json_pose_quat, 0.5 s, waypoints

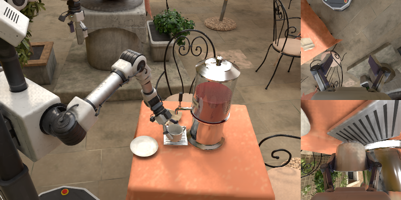R 575 -405 66, 1 -71 -70, 100 2 0, 74. L 564 249 444, 0 0 -100, 0 100 0, 96. Camera -323 -917 1082, 63 48 -61, 61 -80 1
{"right": {"position": [0.575, -0.405, 0.066], "rotation": [0.276, 0.646, 0.658, -0.270], "gripper": 0.074}, "left": {"position": [0.564, 0.249, 0.444], "rotation": [0.001, 0.000, -1.000, -0.001], "gripper": 0.096}}

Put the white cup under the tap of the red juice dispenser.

{"right": {"position": [0.614, -0.388, 0.054], "rotation": [0.270, 0.653, 0.653, -0.273], "gripper": 0.065}, "left": {"rotation": [0.001, 0.000, -1.000, 0.000]}}
